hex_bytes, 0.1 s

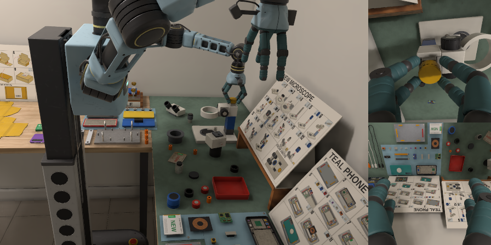R 190 189 679, 0 100 0, -12 0 99, 112, tips 19 -66 131, 19 66 131, -19 66 131, -19 -66 131. L 265 532 1304, 1 100 1, -100 1 -3, 27, tips 19 22 131, 19 -22 131, -19 -22 131, -19 21 131. Base. Camera 1530, 3 46 89, 100 -7 0

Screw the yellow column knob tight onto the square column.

8008008008008008000008008008008008008008008008008008008008097FB80281E7FE56AC688057F17FA80080D7FA8008157F8800800800800800800
